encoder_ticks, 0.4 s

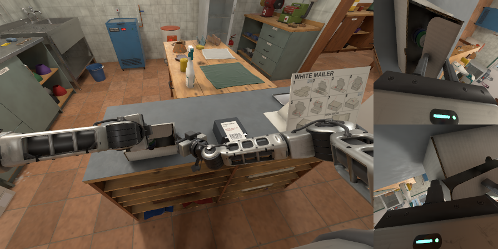R joints 57 37 -102 104 -25 -46 109, 498 -45 81, 82 43 -38, -40 90 14, 0. L joints 72 35 -96 115 25 -74 4, 493 85 141, 70 -7 -72, 72 7 69, 36. Torso joints 486. Base. Head -10 46. Camera 117 -14 541, 69 -12 -72, -17 -98 0
2697,2470,883,3234,1759,1526,3283,0,2863,2449,959,3352,2329,1201,2094,36,486,0,0,2048,1935,2571

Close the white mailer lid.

2699,2463,875,3221,1780,1530,3275,0,2764,2431,870,3353,1994,1155,2247,35,485,0,0,2048,1935,2571
